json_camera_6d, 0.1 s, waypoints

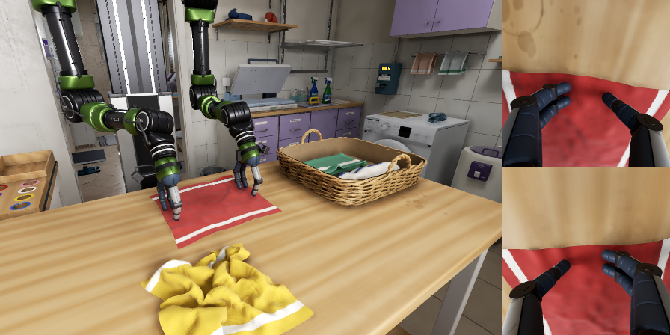R -216 114 709, -1 92 38, -55 -33 77, 46, tips 0 -32 145, 12 31 147, -12 31 146. L -10 65 836, -1 93 37, 57 31 -76, 46, tips 0 32 145, 12 -31 147, -12 -31 147. Base. Camera 1263, 0 -93 -36
{"right": {"position": [-0.216, 0.114, 0.709], "rotation": [-0.833, 0.205, -0.514, -0.554, -0.326, 0.766], "gripper": 0.046, "thumb": [0.000, -0.032, 0.145], "index": [0.012, 0.031, 0.147], "middle": [-0.012, 0.031, 0.146]}, "left": {"position": [-0.010, 0.065, 0.836], "rotation": [0.819, -0.208, 0.535, 0.574, 0.310, -0.758], "gripper": 0.046, "thumb": [0.000, 0.032, 0.145], "index": [0.012, -0.031, 0.147], "middle": [-0.012, -0.031, 0.147]}, "base": [0.000, 0.000, 0.000]}

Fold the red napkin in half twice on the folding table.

{"right": {"position": [-0.216, 0.119, 0.710], "rotation": [-0.832, 0.205, -0.515, -0.554, -0.325, 0.766], "gripper": 0.045, "thumb": [0.000, -0.032, 0.145], "index": [0.012, 0.030, 0.146], "middle": [-0.012, 0.031, 0.146]}, "left": {"position": [-0.011, 0.069, 0.837], "rotation": [0.819, -0.211, 0.534, 0.574, 0.305, -0.760], "gripper": 0.046, "thumb": [0.000, 0.033, 0.145], "index": [0.012, -0.031, 0.147], "middle": [-0.012, -0.031, 0.147]}, "base": [0.000, -0.001, 0.000]}
